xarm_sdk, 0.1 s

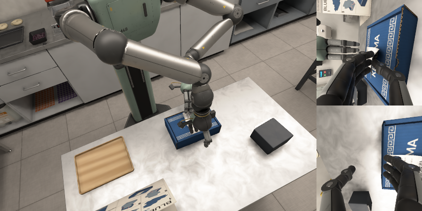R 630 4 128, 14 -4 -99, -97 19 -15, 68, tips 0 -44 145, 23 42 147, 0 42 147, -23 42 147. L 488 56 118, 76 -45 -47, -48 9 -87, 0, tips 0 15 144, 23 2 145, 0 0 147, -23 -1 146. Base. Camera 896 -281 867, -56 24 -80, 52 85 -11
right.set_servo_cartesian([630.3, 3.8, 128.2, -171.5, -0.7, -101.1])
right.set_gripper_position(458)
right.move_thumb(0.0, -43.6, 145.4)
right.move_index(23.0, 42.2, 146.5)
right.move_middle(0.0, 42.1, 146.9)
right.move_ring(-23.0, 42.1, 146.6)
left.set_servo_cartesian([487.7, 55.6, 118.3, -118.1, -8.5, -115.8])
left.set_gripper_position(0)
left.move_thumb(0.0, 14.7, 144.3)
left.move_index(23.0, 1.9, 145.3)
left.move_middle(0.0, -0.4, 146.9)
left.move_ring(-23.0, -0.9, 145.9)
base.move(0.0, 0.0, 0.0)

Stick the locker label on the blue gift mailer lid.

right.set_servo_cartesian([630.8, 5.1, 127.2, -171.5, -0.6, -101.1])
right.move_thumb(0.0, -43.9, 145.4)
right.move_index(23.0, 41.8, 146.6)
right.move_middle(0.0, 42.6, 146.9)
right.move_ring(-23.0, 42.6, 146.7)
left.set_servo_cartesian([487.0, 54.7, 117.9, -118.0, -8.4, -115.8])
left.set_gripper_position(3)
left.move_thumb(0.0, 12.1, 143.4)
left.move_index(23.0, 1.9, 145.2)
left.move_middle(0.0, 3.3, 145.0)
left.move_ring(-23.0, -0.8, 145.9)
base.move(0.0, 0.1, 0.0)
